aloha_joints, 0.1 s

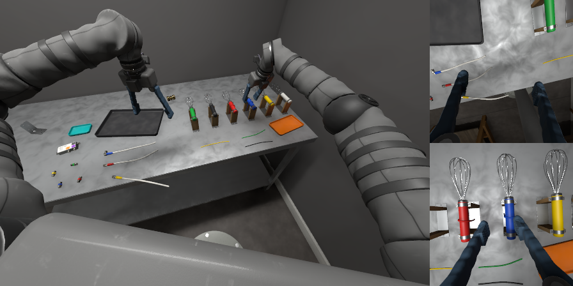R joints 86 8 -77 42 -131 91 -24, 774 -67 130, 29 14 -95, 50 -87 2, 48. L joints 98 60 -85 106 140 -124 91, 493 320 209, 0 0 -100, 0 -100 0, 124. Camera 95 12 571, 62 10 -78, 16 -99 0
[1.708, 1.038, -1.489, 1.858, 2.452, -2.165, 1.588, 1.00, 1.492, 0.134, -1.345, 0.734, -2.294, 1.581, -0.412, 0.39]

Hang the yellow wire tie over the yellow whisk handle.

[1.708, 1.039, -1.490, 1.858, 2.451, -2.166, 1.589, 1.00, 1.516, 0.183, -1.407, 1.008, -2.289, 1.727, -0.594, 0.39]
